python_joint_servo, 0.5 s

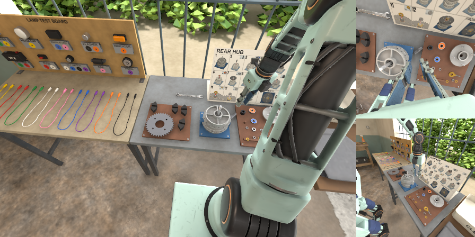R joints 9 27 -8 108 12 42 -51, 502 -110 165, 9 5 -99, 44 -90 -1, 28. Torso joints 415. Base. Camera -9 143 711, 57 6 -82, 11 -99 0
arm.servo_j([0.153, 0.471, -0.148, 1.887, 0.215, 0.728, -0.891])
arm.gripper.move(0.028)
torso.move(0.415)
base.move(0.000, 0.000, 0.000)

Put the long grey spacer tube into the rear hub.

arm.servo_j([0.574, 0.738, 0.245, 1.657, 0.218, 0.880, -2.008])
